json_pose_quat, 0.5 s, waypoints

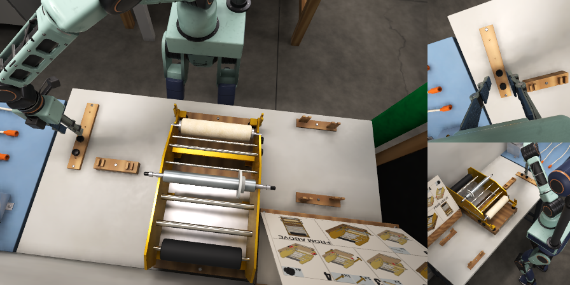R 439 -379 99, -1 0 -100, 2 100 0, 45. Base. Camera 703 114 871, -33 -2 -94, -10 99 1
{"arm": {"position": [0.439, -0.379, 0.099], "rotation": [0.005, -0.012, -1.000, 0.000], "gripper": 0.045}, "base": [0.000, 0.000, 0.000]}

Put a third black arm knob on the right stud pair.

{"arm": {"position": [0.444, -0.376, 0.041], "rotation": [0.009, -0.008, -1.000, 0.002], "gripper": 0.036}}
